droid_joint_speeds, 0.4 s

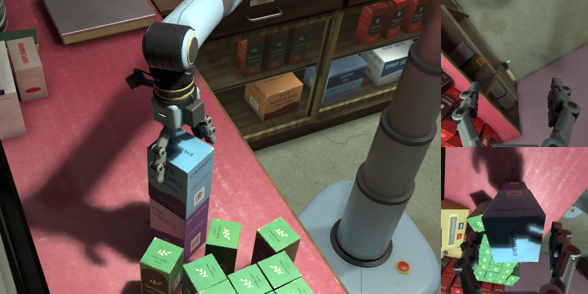R joints 23 38 74 42 -98 -71, 481 -497 255, 7 11 -99, -88 47 -1, 104. L joints 48 0 50 0 -98 0, 615 241 263, 0 0 -100, 0 100 0, 104. Torso joints 683. Camera 1183 -370 1047, -68 -6 -73, -15 99 6

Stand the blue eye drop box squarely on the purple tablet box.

[0.02, 0.06, 0.11, 0.07, -0.12, 0.07, 0.00, 0.00, 0.00, 0.00, 0.00, 0.00, 0.00, 0.00, 0.000]
